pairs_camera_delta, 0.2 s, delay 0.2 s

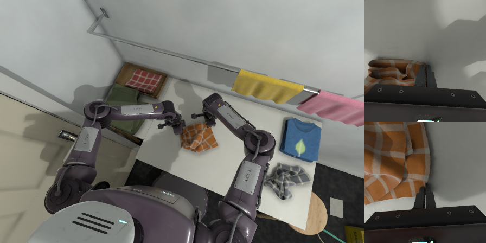R 156 7 1016, 6 33 94, -22 -92 33, 3. L -8 45 1018, 21 29 93, -14 -94 32, 2. Base. Camera 988, -9 -32 -94

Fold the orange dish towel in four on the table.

R: position x=+4 y=-9 z=-44 rotation rx=+2.3 ry=-1.1 rz=+2.7 grip=+2 | L: position x=-18 y=-13 z=-41 rotation rx=+2.2 ry=-0.9 rz=+0.6 grip=+2 | base forward=+0 left=+0 turn_left=+0.0
